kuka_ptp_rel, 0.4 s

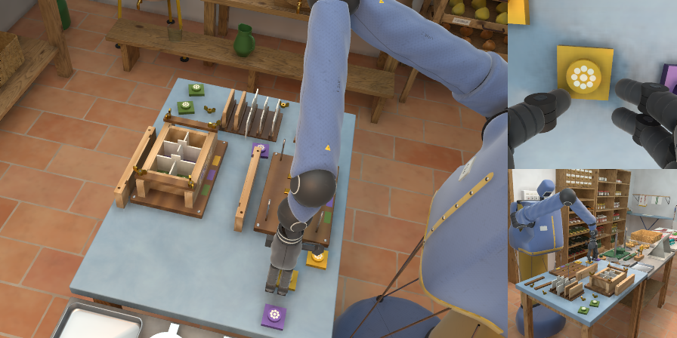R joints 116 -9 -112 113 -57 14 111, 495 254 17, 0 0 -100, -17 99 0, 40, tips 0 -32 177, 15 30 178, -15 30 178. Torso joints 617. Base. Camera 421 877 1108, 18 -64 -75, -93 -37 9

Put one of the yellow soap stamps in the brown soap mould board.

PTP_REL {A1 -0.31, A2 -0.24, A3 -0.49, A4 -0.05, A5 0.34, A6 -0.44, A7 0.05}
GRIP(40.5)
SET_torso({t1 1.0})
